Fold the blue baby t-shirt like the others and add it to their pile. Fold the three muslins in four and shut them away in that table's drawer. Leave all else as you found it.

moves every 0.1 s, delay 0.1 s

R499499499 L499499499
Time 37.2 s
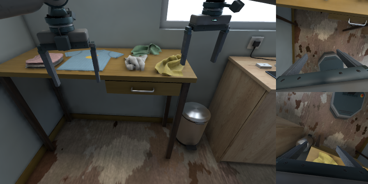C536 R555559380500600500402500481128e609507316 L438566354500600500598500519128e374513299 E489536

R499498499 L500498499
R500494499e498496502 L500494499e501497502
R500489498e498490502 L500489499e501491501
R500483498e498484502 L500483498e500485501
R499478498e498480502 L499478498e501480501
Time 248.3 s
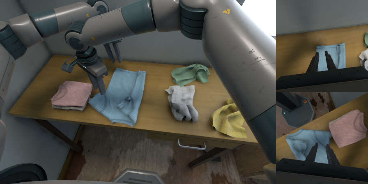C553 R448624344500600500424500565036e528532329 L463624394517599498598483488027e388558338 E507553

hold
R493504496502500502500 L500507498501500503500
R485509494503500504500 L500515496501500506500
R481516494504500505500 L500523495501500509500
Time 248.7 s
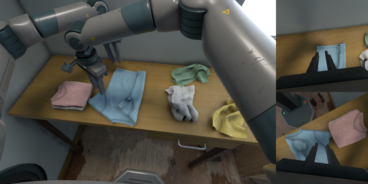C553 R447625344499600500424499565036e528532329 L463625394516599498598484488027e389558338 E507553

R481521496505500505500 L498526495501500510500
R486525498 L498527496501500511500
R491524499 L499524496501500510500
R496516500 L499516497
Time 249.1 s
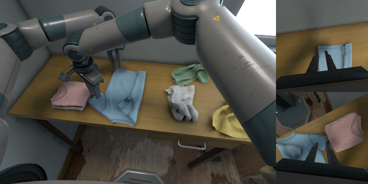C553 R441632343494600505425493565036e524536329 L462634392505600499599495488027e393561340 E507553

R499508499500500501500 L500507498501500503500
hold
L501499498
R501499499
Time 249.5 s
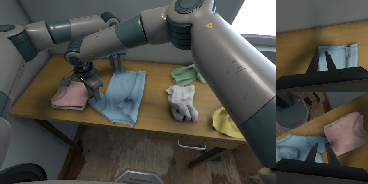C553 R439636343494600505425492565036e523539329 L462638392500600500599500488027e395562340 E507553

hold
R501501499 L501500499
R501503499499500499500 L501502499
R502507498499500498500 L501505499
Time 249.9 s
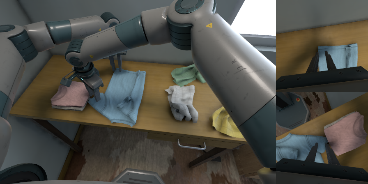C553 R439637343493600505425492565036e523539329 L462638392500600500599500488027e395562340 E507553

R502509498498500497500 L501506499
R502511498498500497500 L501507499
R501511498497500497500 L501507499
R502511498497500497500 L501507499
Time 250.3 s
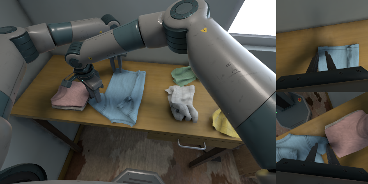C553 R440640343497600503424496565036e521542329 L462641392500600500599500488027e395563340 E507553

R502509499 L501506499
R502507499499500498500 L501505499
R501504499499500499497
R502501498500500499490 L501501498500500500495
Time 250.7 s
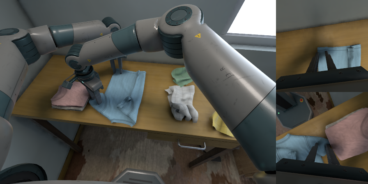C553 R440643343499600500424500565036e519545328 L462643392500600500599500488027e396564340 E507553

R503501497500500500490 L502500498
R503501497500500500496 L503500499500500500497
R504501497 L503500499
R504501497500500500494 L503500499500500500495
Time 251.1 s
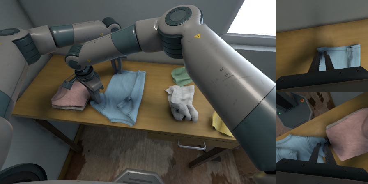C553 R440643342500600500424500565022e519546328 L462643392500600500599500488019e396565341 E507553

R505501496 L504500498
R504501496500500500494 L504500498500500500497
R505501496 L504500498
R505501496500500500495 L504500498500500500494
